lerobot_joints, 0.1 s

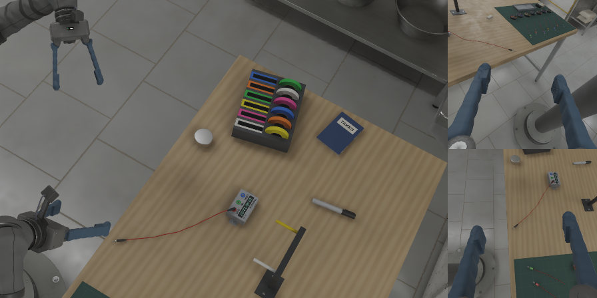R joints 67 54 -25 143 -125 111 -21, 403 -145 1199, 50 52 -69, 84 -48 25, 124. L joints 3 53 32 126 -95 111 -66, 360 282 1131, 20 -87 -46, -96 -27 8, 100. Camera 541 -785 2615, 12 50 -86, 99 -3 12
{"right_j1.pos": 67.5, "right_j2.pos": 54.1, "right_j3.pos": -25.2, "right_j4.pos": 142.6, "right_j5.pos": -125.2, "right_j6.pos": 110.8, "right_j7.pos": -21.2, "right_grip.pos": 100, "left_j1.pos": 3.0, "left_j2.pos": 53.0, "left_j3.pos": 31.7, "left_j4.pos": 126.2, "left_j5.pos": -94.8, "left_j6.pos": 110.8, "left_j7.pos": -66.4, "left_grip.pos": 80}

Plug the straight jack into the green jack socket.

{"right_j1.pos": 67.4, "right_j2.pos": 54.1, "right_j3.pos": -25.1, "right_j4.pos": 142.6, "right_j5.pos": -125.1, "right_j6.pos": 110.7, "right_j7.pos": -21.2, "right_grip.pos": 100, "left_j1.pos": 9.3, "left_j2.pos": 56.2, "left_j3.pos": 20.2, "left_j4.pos": 130.6, "left_j5.pos": -101.0, "left_j6.pos": 106.2, "left_j7.pos": -49.5, "left_grip.pos": 73}
